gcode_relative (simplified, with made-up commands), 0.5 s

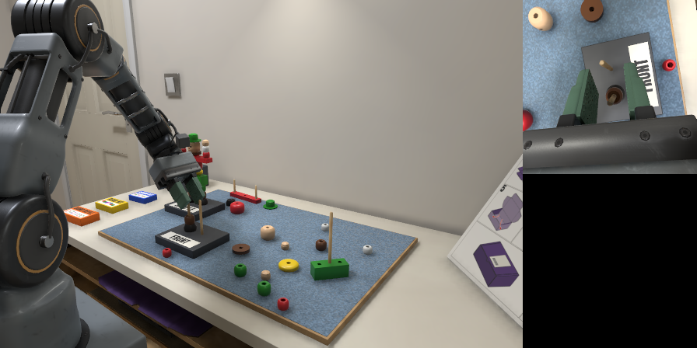R 445 100 114, -3 -66 -75, -100 4 0, 31. Base. Camera -64 -521 382, 75 61 -26, 63 -78 -2

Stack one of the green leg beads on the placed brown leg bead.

G91 G1 X-23.6 Y-74.5 Z37.2 A7.8 B-0.6 C-26.0 S40.7
